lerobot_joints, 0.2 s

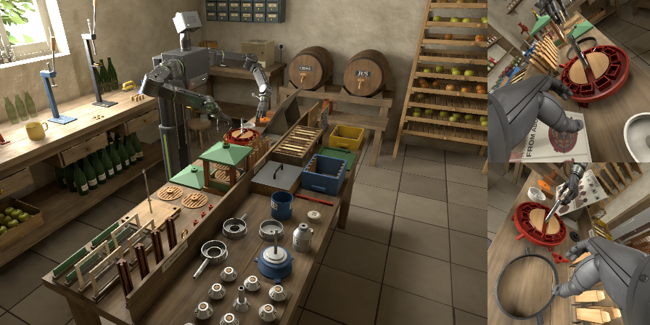R joints 97 71 -122 118 95 -31 -25, 428 -222 179, 0 0 -100, 47 88 0, 57, tips 13 4 105, 20 74 106, 5 74 105, -8 34 55, -18 33 50. L joints 75 53 -105 96 115 -37 -49, 464 159 115, -11 -6 -99, -28 96 -3, 48, tips 12 -9 104, 20 -69 106, 6 -70 105, -9 -34 55, -18 -33 50. Torso joints 837. Base. Camera 1314 -1721 907, -40 78 -47, 89 45 -2
{"right_j1.pos": 97.2, "right_j2.pos": 71.3, "right_j3.pos": -122.3, "right_j4.pos": 118.1, "right_j5.pos": 95.4, "right_j6.pos": -31.1, "right_j7.pos": -24.6, "right_grip.pos": 71, "right_thumb_x.pos": 12.7, "right_thumb_y.pos": 4.3, "right_thumb_z.pos": 104.5, "right_index_x.pos": 19.7, "right_index_y.pos": 74.4, "right_index_z.pos": 105.8, "right_middle_x.pos": 5.4, "right_middle_y.pos": 74.0, "right_middle_z.pos": 105.2, "right_ring_x.pos": -7.9, "right_ring_y.pos": 34.0, "right_ring_z.pos": 55.1, "right_little_x.pos": -18.2, "right_little_y.pos": 32.8, "right_little_z.pos": 49.8, "left_j1.pos": 75.2, "left_j2.pos": 53.0, "left_j3.pos": -104.9, "left_j4.pos": 96.2, "left_j5.pos": 114.5, "left_j6.pos": -37.2, "left_j7.pos": -49.0, "left_grip.pos": 60, "left_thumb_x.pos": 12.3, "left_thumb_y.pos": -8.8, "left_thumb_z.pos": 104.3, "left_index_x.pos": 19.8, "left_index_y.pos": -69.1, "left_index_z.pos": 105.8, "left_middle_x.pos": 5.7, "left_middle_y.pos": -69.7, "left_middle_z.pos": 105.4, "left_ring_x.pos": -8.6, "left_ring_y.pos": -33.7, "left_ring_z.pos": 55.4, "left_little_x.pos": -17.6, "left_little_y.pos": -33.1, "left_little_z.pos": 49.7, "t1.pos": 837.0, "forward.pos": 0.0, "left.pos": 0.0, "turn_left.pos": 0.0}

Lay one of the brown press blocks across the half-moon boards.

{"right_j1.pos": 97.2, "right_j2.pos": 71.2, "right_j3.pos": -122.3, "right_j4.pos": 118.1, "right_j5.pos": 95.3, "right_j6.pos": -31.2, "right_j7.pos": -24.5, "right_grip.pos": 72, "right_thumb_x.pos": 12.6, "right_thumb_y.pos": 4.5, "right_thumb_z.pos": 104.5, "right_index_x.pos": 19.7, "right_index_y.pos": 74.2, "right_index_z.pos": 105.8, "right_middle_x.pos": 5.3, "right_middle_y.pos": 73.7, "right_middle_z.pos": 105.1, "right_ring_x.pos": -8.0, "right_ring_y.pos": 34.1, "right_ring_z.pos": 55.1, "right_little_x.pos": -18.0, "right_little_y.pos": 32.9, "right_little_z.pos": 49.6, "left_j1.pos": 71.2, "left_j2.pos": 60.0, "left_j3.pos": -102.5, "left_j4.pos": 91.4, "left_j5.pos": 123.1, "left_j6.pos": -43.9, "left_j7.pos": -63.9, "left_grip.pos": 60, "left_thumb_x.pos": 12.3, "left_thumb_y.pos": -8.6, "left_thumb_z.pos": 104.2, "left_index_x.pos": 19.7, "left_index_y.pos": -69.3, "left_index_z.pos": 105.8, "left_middle_x.pos": 5.7, "left_middle_y.pos": -69.7, "left_middle_z.pos": 105.4, "left_ring_x.pos": -8.6, "left_ring_y.pos": -34.5, "left_ring_z.pos": 54.9, "left_little_x.pos": -17.3, "left_little_y.pos": -33.1, "left_little_z.pos": 49.7, "t1.pos": 836.9, "forward.pos": 0.0, "left.pos": 0.0, "turn_left.pos": 0.0}
